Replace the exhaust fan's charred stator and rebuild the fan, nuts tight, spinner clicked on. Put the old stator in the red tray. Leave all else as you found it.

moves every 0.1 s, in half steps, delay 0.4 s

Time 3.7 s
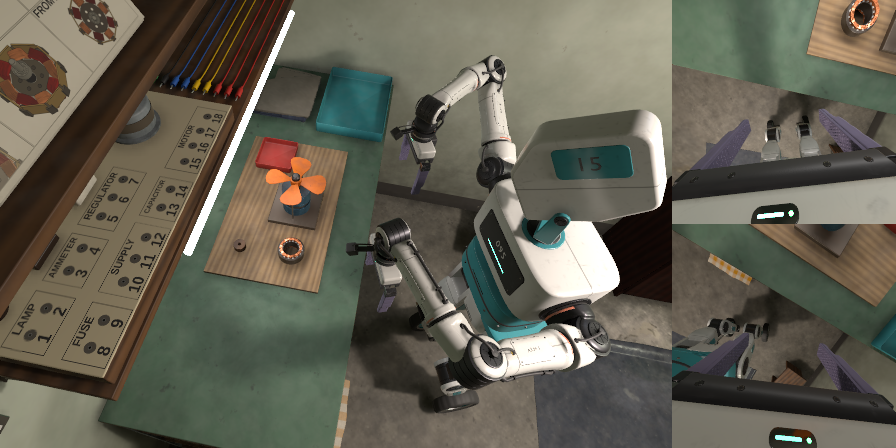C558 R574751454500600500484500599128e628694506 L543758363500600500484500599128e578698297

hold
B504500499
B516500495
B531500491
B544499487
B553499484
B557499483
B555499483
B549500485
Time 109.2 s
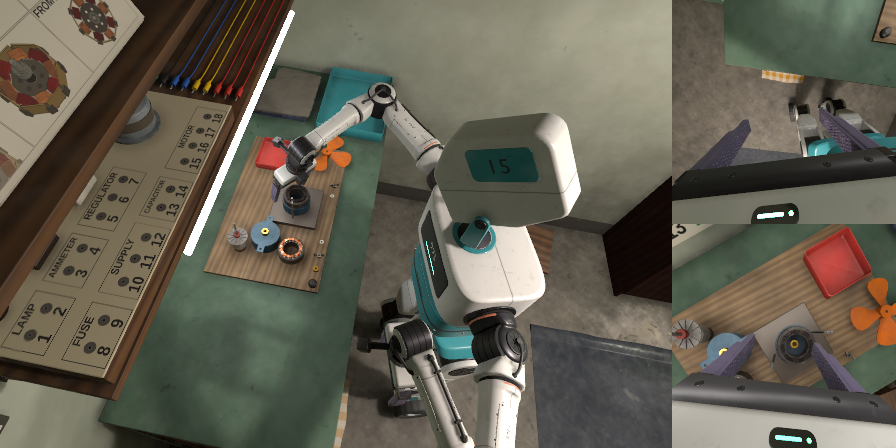C558 R481783462483596521580500561106e551713495 L547758306500600500492500600128e575708239

Re499494498
hold
R499498498
hold
hold
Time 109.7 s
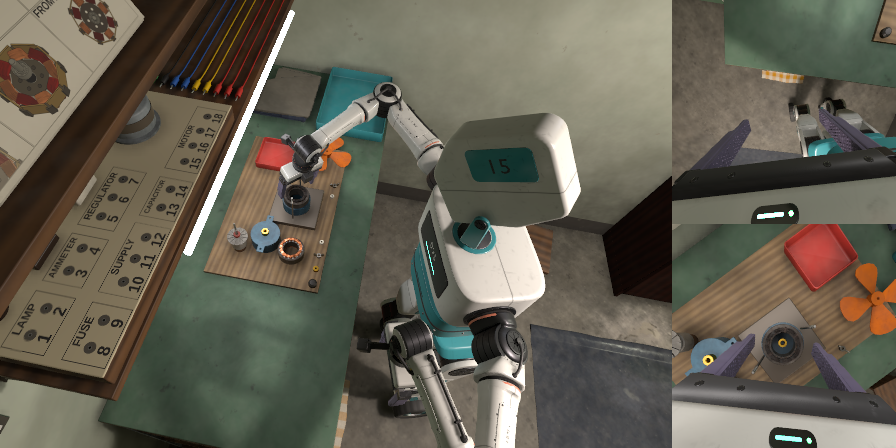C558 R485786465485597521583500556106e554714497 L546758306500600500492500600128e575708239

R500512500
R500526500
R500536500
R500538500
R500532500
R500524500
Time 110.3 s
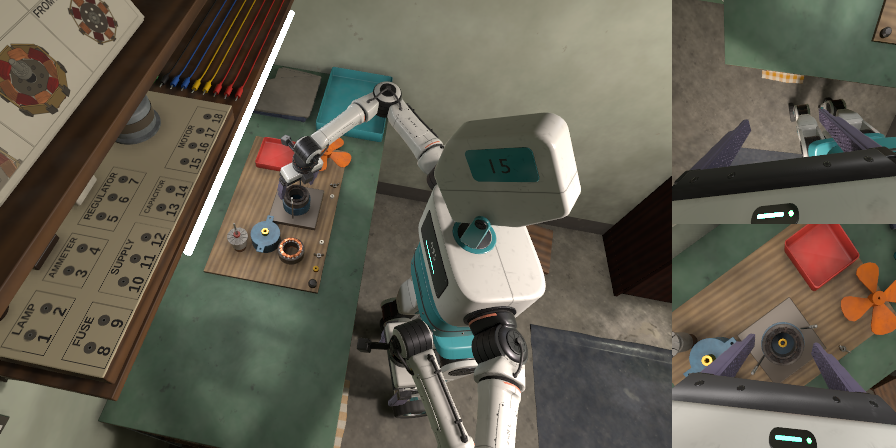C558 R485788465485597521583500556106e553714497 L547758306500600500492500600128e575708239

R500514500
hold
hold
R500500500
hold
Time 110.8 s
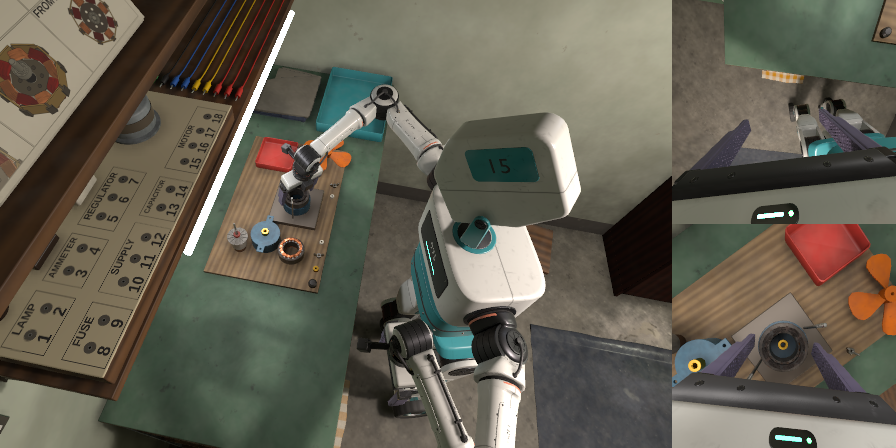C558 R485796465485597521583500556106e552716496 L546758306500600500492500600128e575708239

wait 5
R500502500
hold
hold
hold
R500500500500500500460
R500500500500500500460
R500500500500500500460
R500500500500500500460
R500500500500500500460
R500500500500500500490
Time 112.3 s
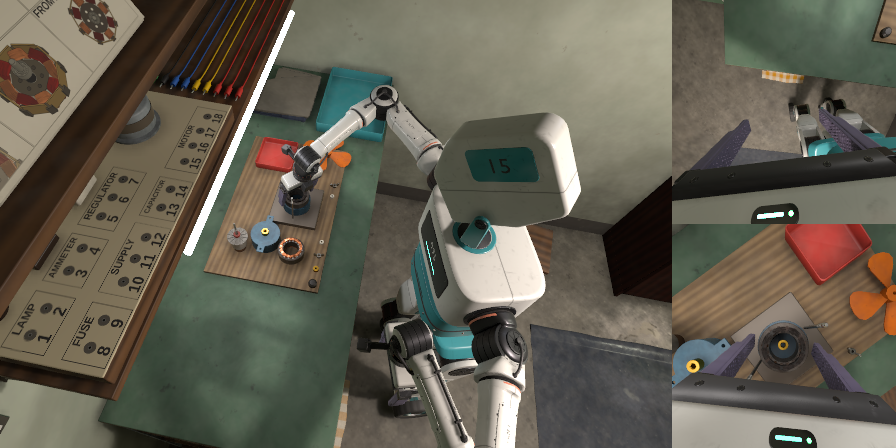C558 R485796465485597521583500556106e552717496 L546758306500600500492500600128e575708239

R500494500500500500490
R500482500500500500490
R500462500
R499440498
R499422498
R499420498
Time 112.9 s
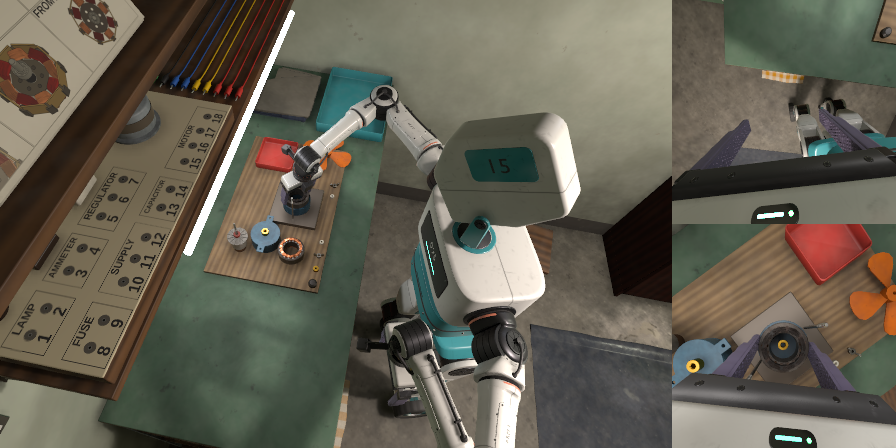C558 R485796465486597521583500556088e553716496 L546758306500600500492500600128e575708239

R499422498e503474497
R500424497e502472496
R499430498
R500440503
R496452514
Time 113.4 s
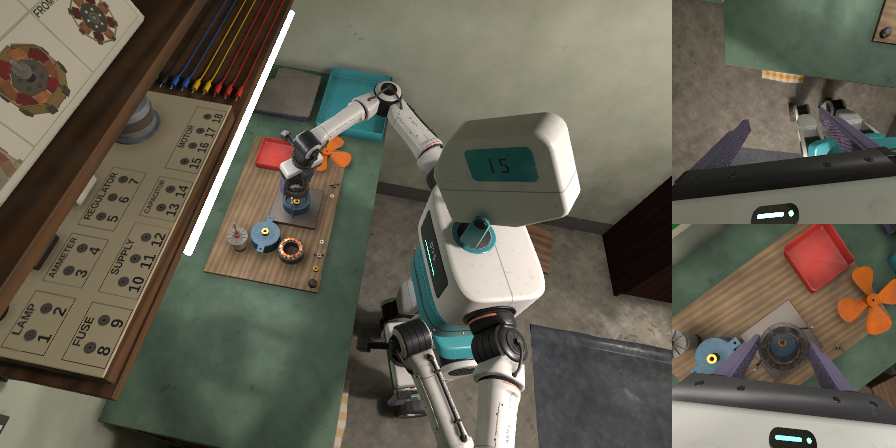C558 R485778465486597521583500556088e554712497 L546758306500600500492500600128e575708239

R491464527
R484478551
R476490573
R472502587
R470512593
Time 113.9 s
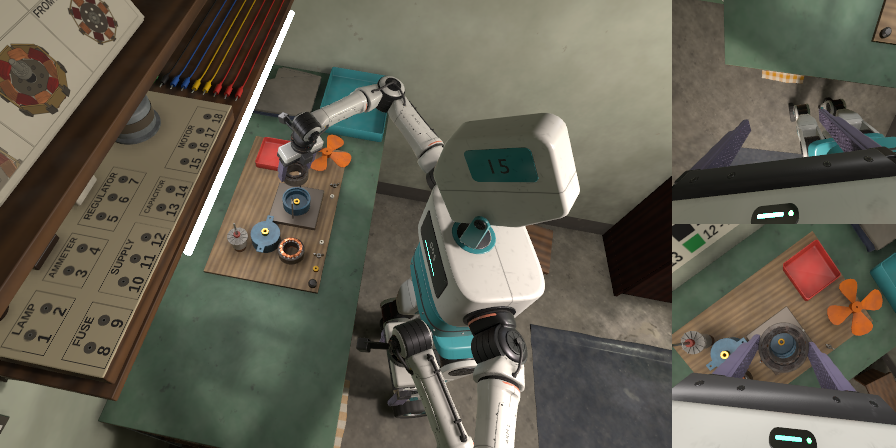C558 R483764468485597521583500556088e555708496 L546758306500600500492500600128e575708239

R468518595e503506503
R470524593e497504500
R470530591e493510498
R470536588e485512494
R469542583e478510489
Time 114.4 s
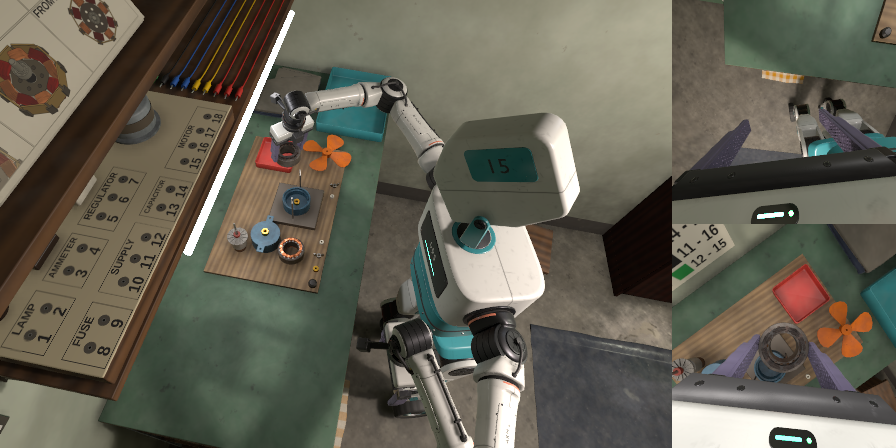C558 R475767492486597521583500556088e557711498 L546758306500600500492500600128e575708239

R474550580e472514487
R477556567e469516484
R482558551
R487550528
R495536509
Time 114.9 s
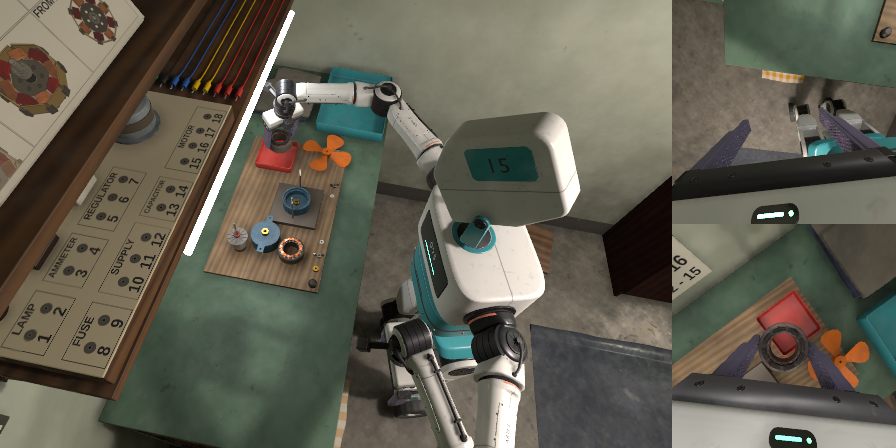C558 R467780516486597520583500556088e552714496 L546758306500600500492500600128e575708239

R499520498
R500504497
R500496497
hold
hold
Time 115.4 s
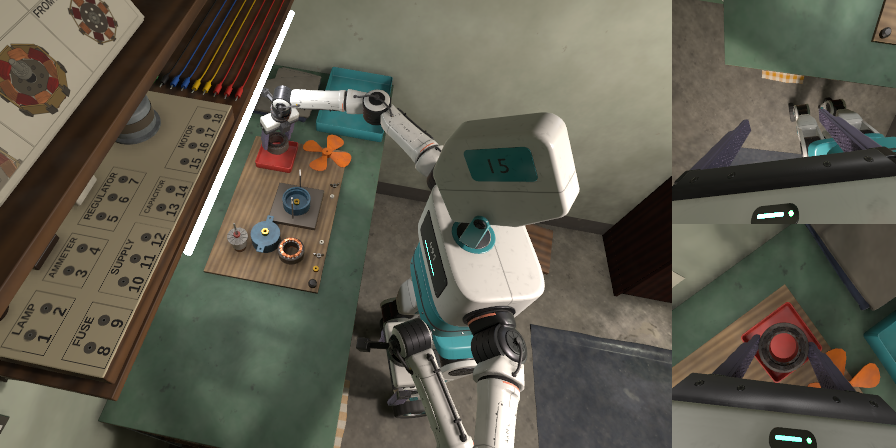C558 R464794524485597521583500556088e547719493 L546758306500600500492500600128e575708239

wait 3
R502490499
hold
hold
R500492497
hold
R502494499
R501502502
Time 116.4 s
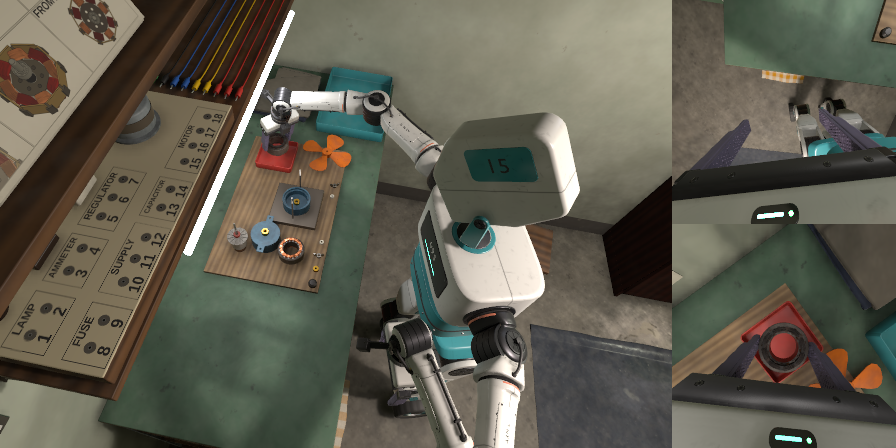C558 R464794524485597521583500556088e547719493 L546758306500600500492500600128e575708239

R500512503
R498522501
R500526500
R502526499
R502520499
R502512499
R502506499
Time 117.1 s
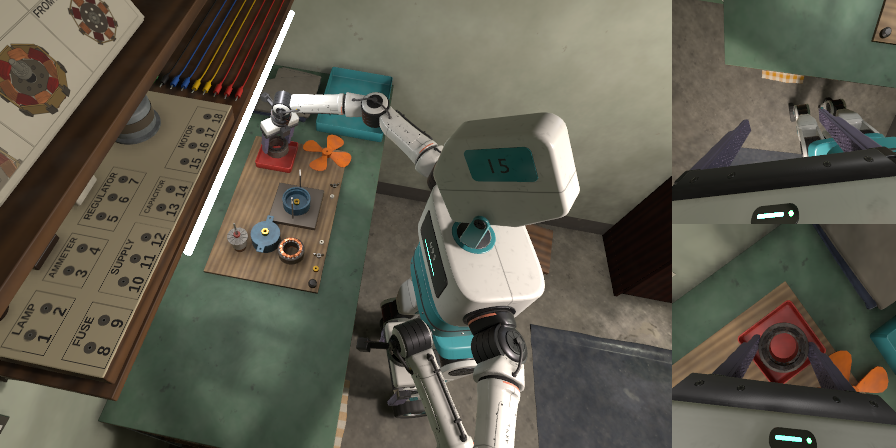C558 R464800524485597521583500556088e546721492 L546758306500600500492500600128e575708239

hold
hold
hold
R500502500500500500518
hold
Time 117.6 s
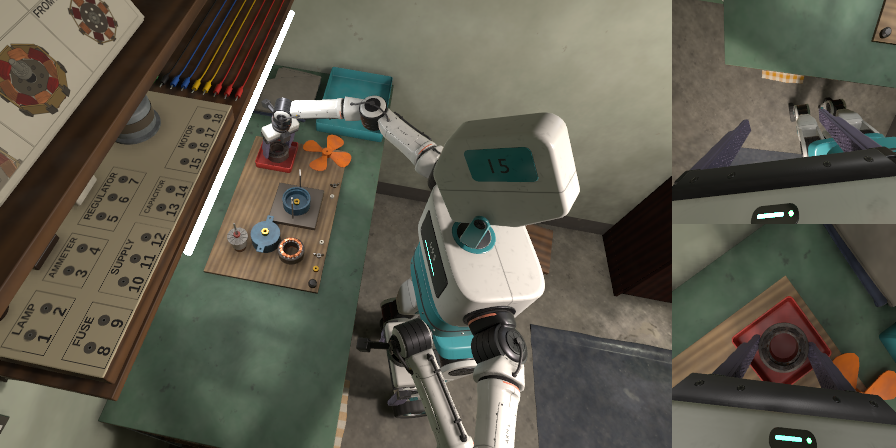C558 R464805524485597521583500556088e546723492 L546758306500600500492500600128e575708239

hold
hold
hold
hold
R500490500
R500474500
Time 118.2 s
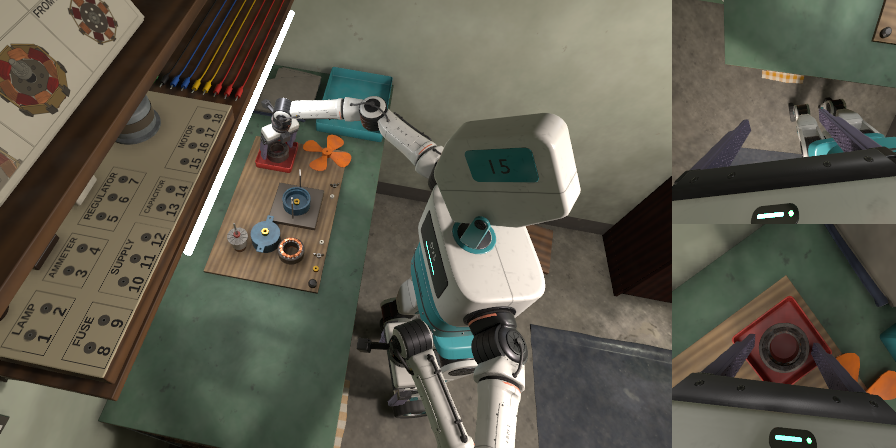C558 R464805524485597521583500556106e545724492 L546758306500600500492500600128e575708239

R500454497
R502440496499498498500
R503432485499496498500
R505430465499492498500
R509430444497488497500
R511436424496486495500
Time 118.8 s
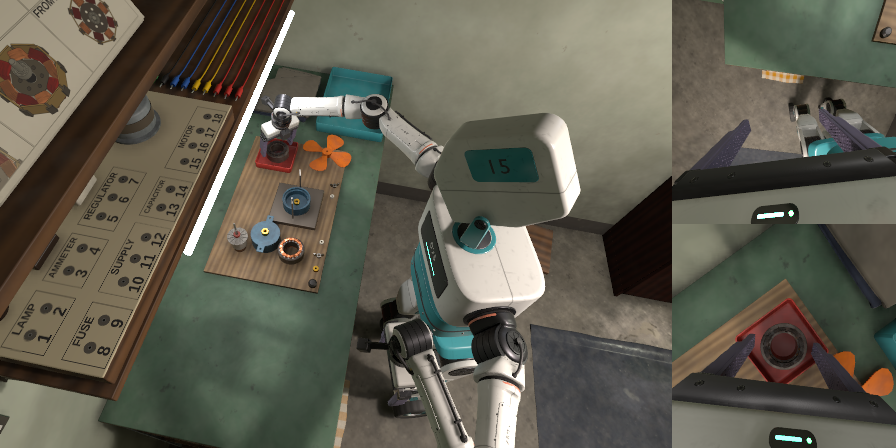C558 R464797524485597521582500557106e547720493 L546758306500600500492500600128e575708239

R513446410496484495500
R514454402493482495500
R516462398493480495500e506482501
R516470395495480494500e499480496
R517478394494480492500e491486492
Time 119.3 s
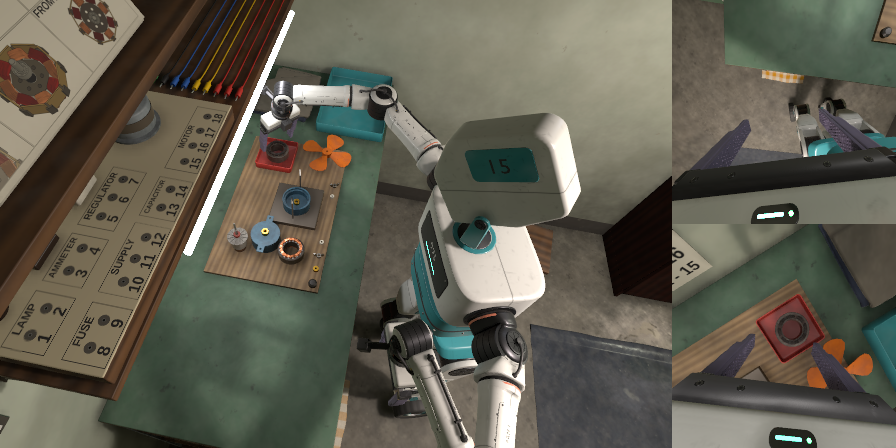C558 R466779510485597518576500565106e552714496 L547758306500600500492500600128e575708239

R518484391494478492500e486488488
R516486392495478494500
R516490392495478494500
R517496389494478492500
R518504391494480492500
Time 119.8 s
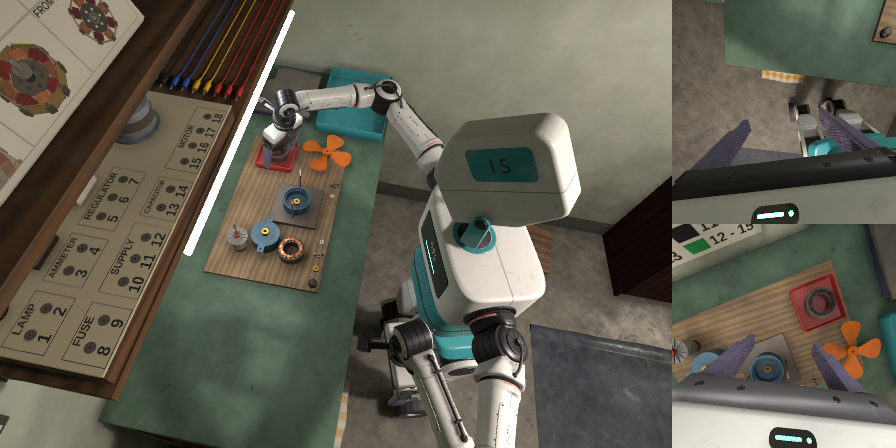C558 R471770481487599511563500578106e551710495 L546758306500600500492500600128e575708239

R517510394495480494500
R517514394495480494500e464492468
R517522397497480493500e462488462
R517532399497480493500
R515546406496482495500
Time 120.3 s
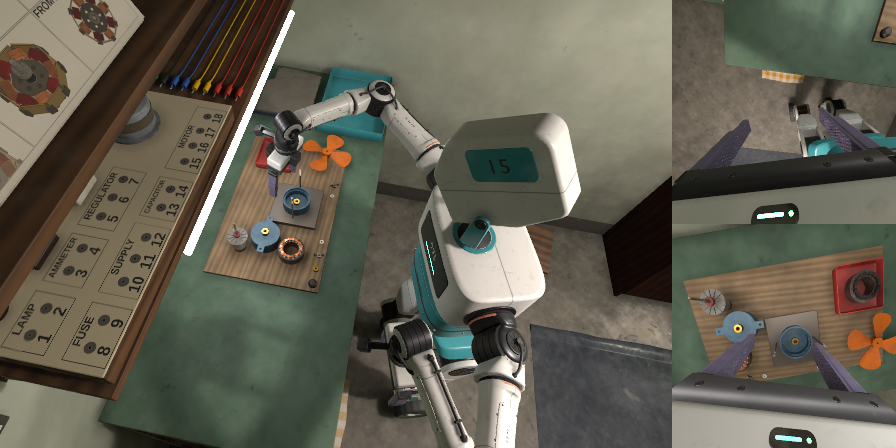C558 R476769451491600505545500589106e544708488 L546758306500600500492500600128e575708239

R514558415496484495500
R512566432498486494500
R508570453497488497500
R504564473499490498500
R502548490499494498500
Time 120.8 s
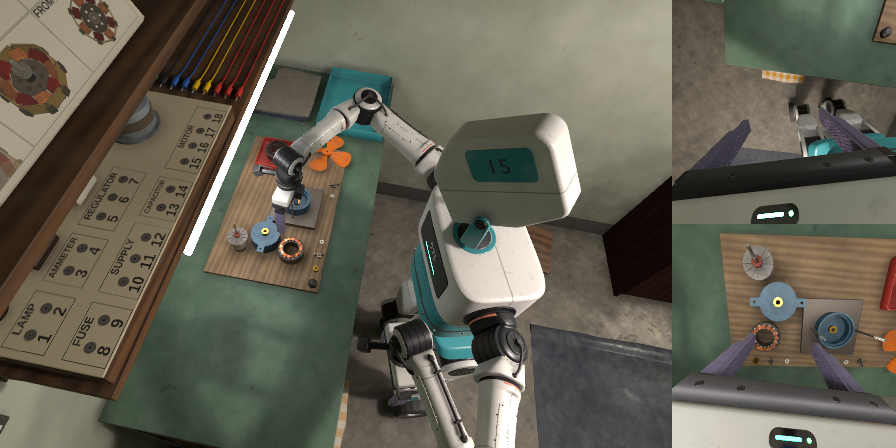C558 R481778424497600502528499596106e533708477 L547758306500600500492500600128e575708239

R500528497
R499512498
R500502500500498500500
R500500500
hold
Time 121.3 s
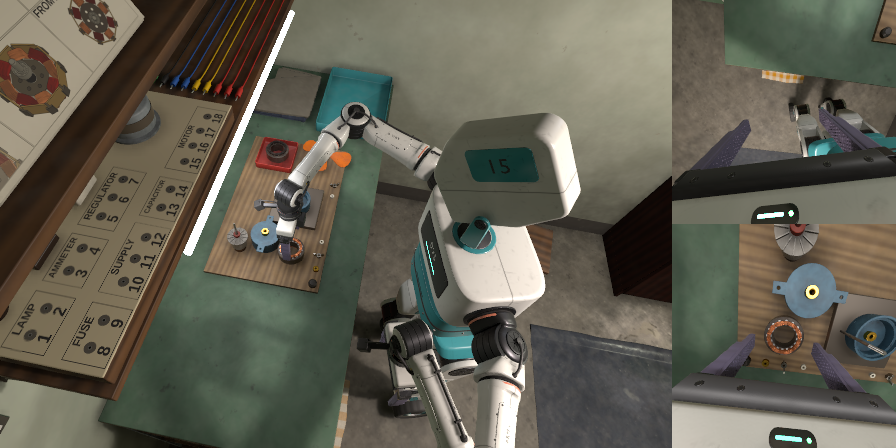C558 R483794415500600501520499598106e528715473 L546758306500600500492500600128e575708239

hold
hold
hold
R500502503
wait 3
R498512501
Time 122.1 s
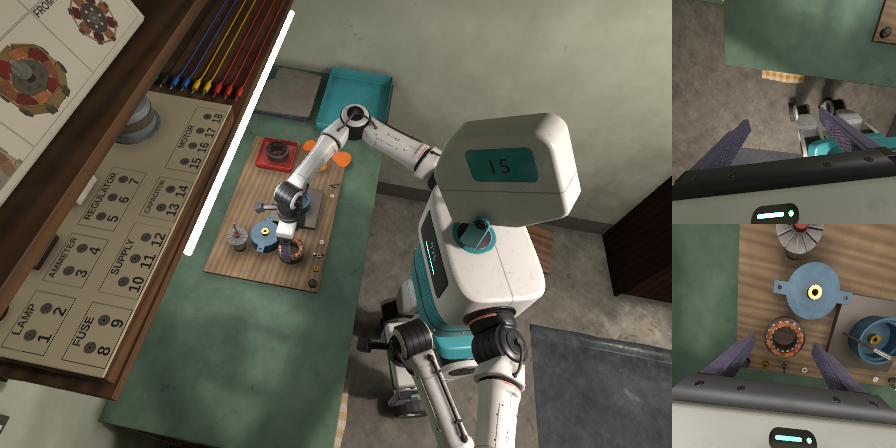C558 R483795415500600500519500598106e528715473 L547758306500600500492500600128e575708239

R497524503
R498534501
R500538500
R500534500498500501500e497506497
R500524500e497502497
R500512500e499504498
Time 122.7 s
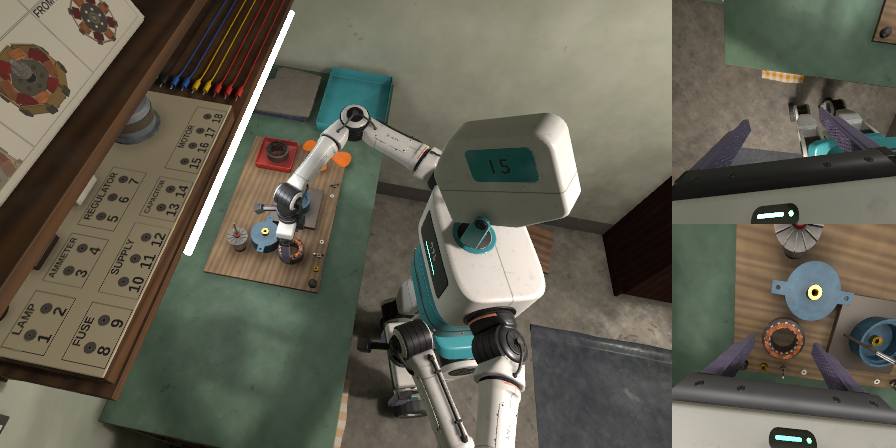C558 R482798415500600500519500598106e528717473 L546758306500600500492500600128e575708239

Re499502498
hold
R500500500
hold
hold
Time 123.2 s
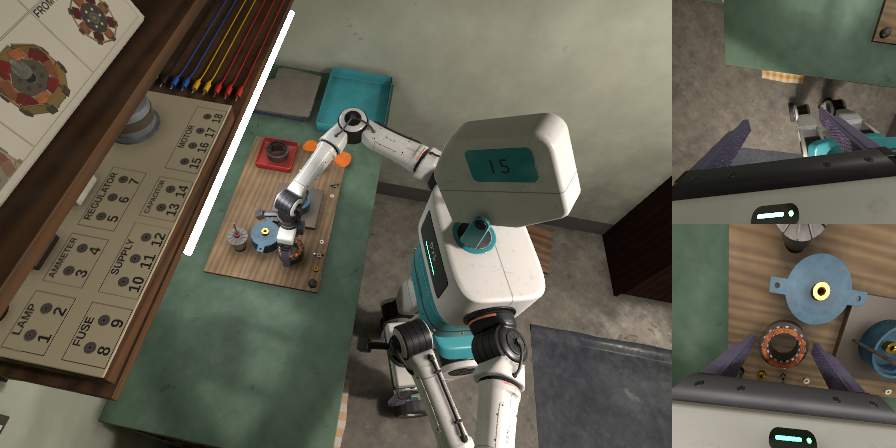C558 R482805415500600500519500598106e528719472 L547758306500600500492500600128e575708239

hold
R500500500500500500460
R500500500500500500460
R500500500500500500460
hold
R500500500500500500460
R500500503500500500460
R500500503500500500490
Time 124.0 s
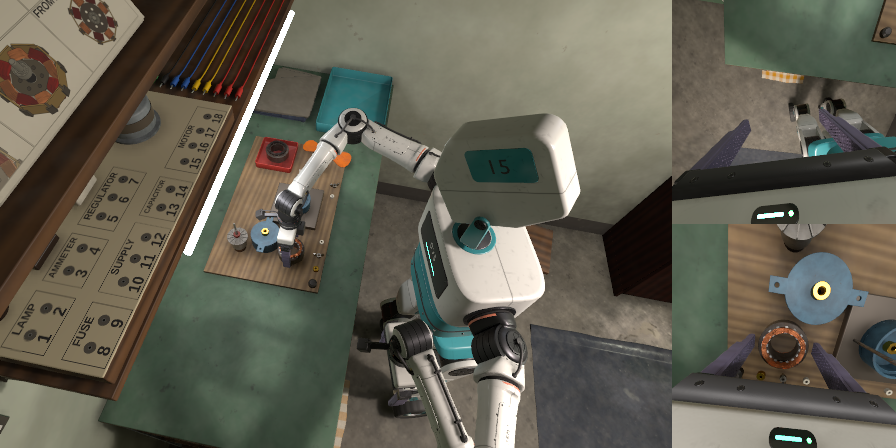C558 R482805415500600500519500598106e528719472 L547758306500600500492500600128e575708239

R500500503500500500490
R500492503500500500490
R500482503
R500458500500504500500
R499430498500510500500
R498404504500518500500
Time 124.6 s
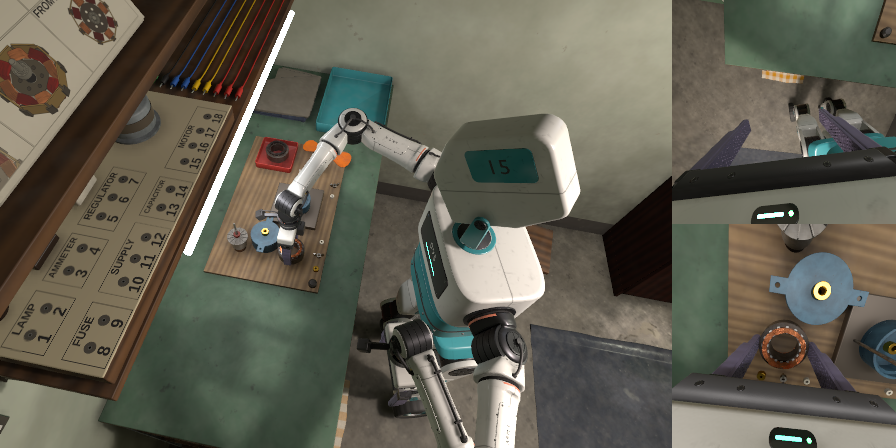C558 R482805415500600500518500598087e528718472 L546758306500600500492500600128e575708239

R502392512500524500500
R502390522498528501500
R502394534500532500500
R504402550500534500500
R504414566501536502500
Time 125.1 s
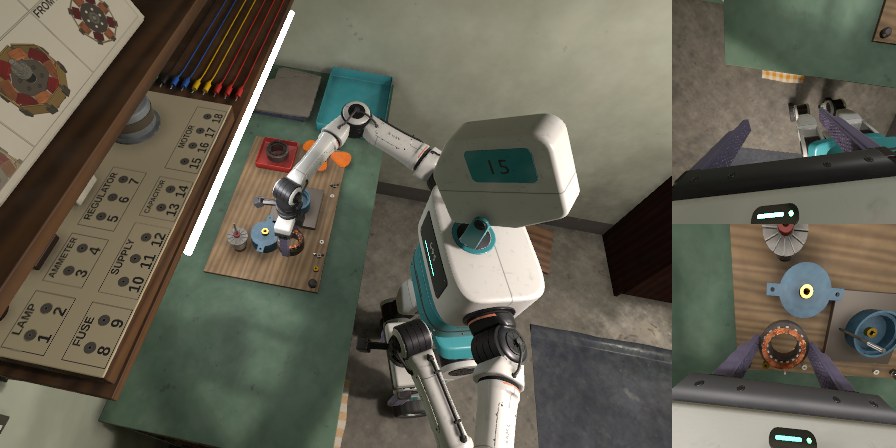C558 R482787417500600500531500595087e530711474 L546758306500600500492500600128e575708239

R505430580501536502500e541480539
R507450592500534500500e547486542
R508472599500534500500e548500544
R508492603500532500500e547512542
R506508597500528500500e543518537
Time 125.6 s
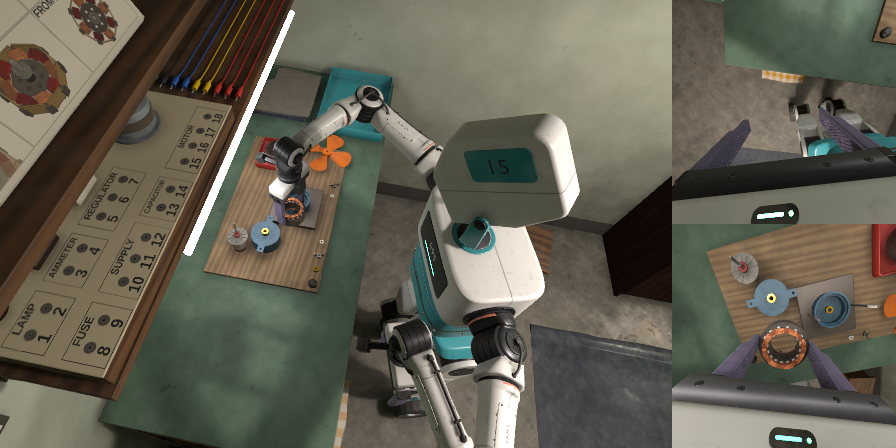C558 R483763433500600500560500580087e539704483 L546758306500600500492500600128e575708239

R506520585500522500500e534520529
R506528559502516499500e523516520
R502532532502510499500
R502534512
R500540503501502502500
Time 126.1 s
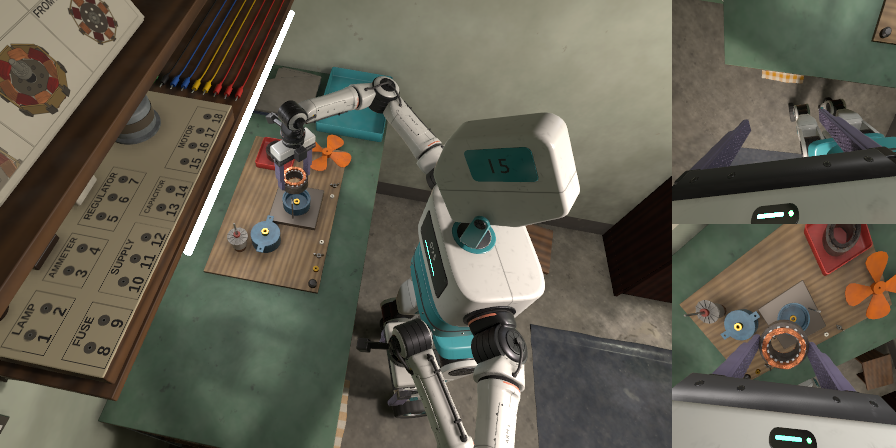C558 R485764459500600499580501560087e551707494 L546758306500600500492500600128e575708239

R500544500
R502546499
R502546499
R502546499
R502542499
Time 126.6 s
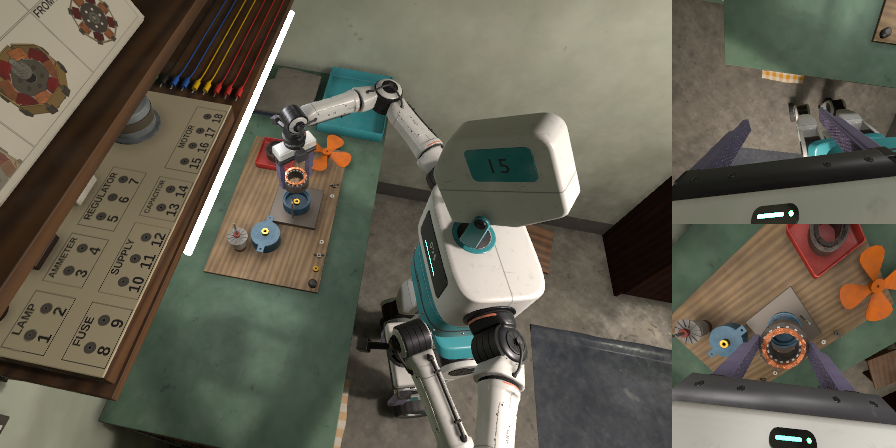C558 R485776464500600500583500556087e553711496 L546758306500600500492500600128e575708239

R502532499
R502518499
R502504499
R500496500
hold
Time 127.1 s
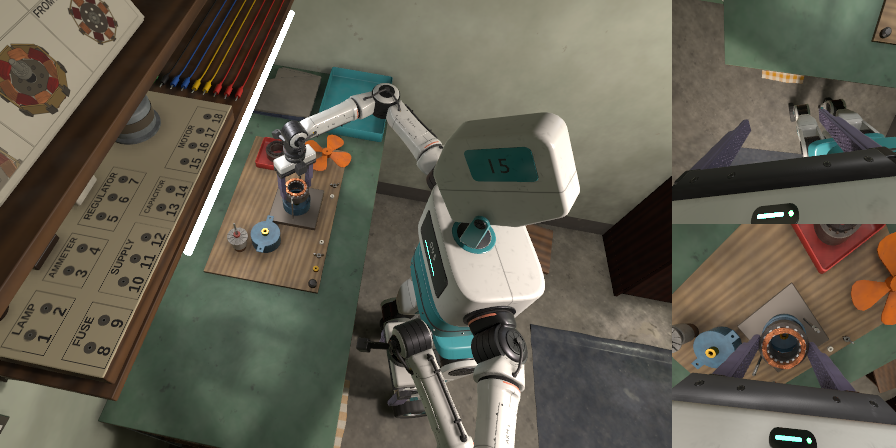C558 R485789464500600500583500556087e553715496 L546758306500600500492500600128e575708239

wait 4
R500492497
hold
R502492499
hold
hold
R502500499
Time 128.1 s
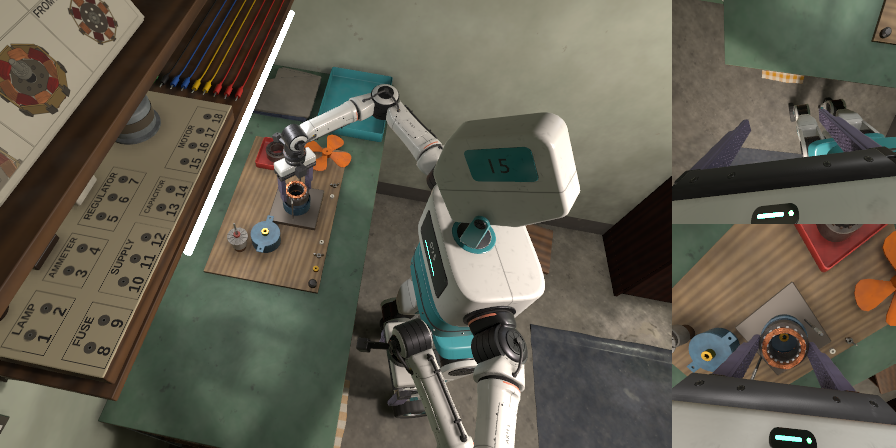C558 R485791464500600500583500556087e552716496 L546758306500600500492500600128e575708239

R502506499
R502508499
R500504500
hold
hold
R502494499
